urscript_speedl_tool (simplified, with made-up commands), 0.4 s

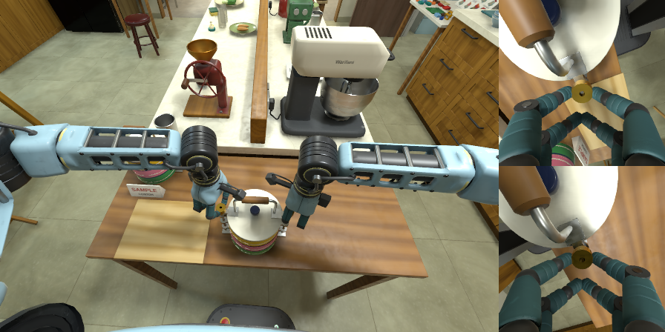R 121 515 235, 0 100 0, 43 0 90, 19, tips 18 -17 130, 19 18 131, -19 6 127, -19 -6 127. L -93 515 261, 0 100 0, -43 0 -90, 19, tips 18 18 130, 19 -18 131, -19 -6 127, -19 5 127. Base. Head 4 53. Camera 683, 0 80 60, 100 0 0

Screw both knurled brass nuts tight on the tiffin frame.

right: speedl(in_tool([0.003, -0.017, 0.000, 0.00, 0.00, 0.83]), a=5)
right: rq_move(239)
right: set_thumb([0.000, -0.037, 0.014])
right: set_index([0.000, 0.057, 0.023])
right: set_middle([0.000, 0.023, 0.011])
right: set_ring([0.000, -0.024, 0.011])
left: speedl(in_tool([0.000, -0.016, 0.000, 0.01, 0.00, 0.83]), a=5)
left: rq_move(240)
left: set_thumb([0.000, 0.043, 0.015])
left: set_index([0.000, -0.061, 0.025])
left: set_middle([0.000, -0.031, 0.014])
left: set_ring([0.000, 0.030, 0.014])
set_base([0.000, 0.000, 0.000])
set_head([0.00, 0.00])
